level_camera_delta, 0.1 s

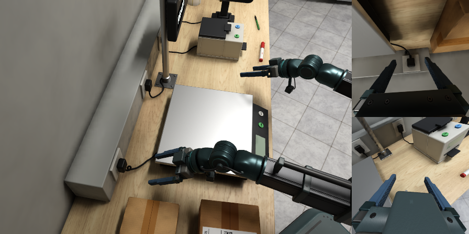R 303 778 797, -65 58 50, 72 25 65, 80. L -58 786 371, -78 61 13, -18 -1 -98, 80. Camera 887, 0 81 59, 100 -1 0

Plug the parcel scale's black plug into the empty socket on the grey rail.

done
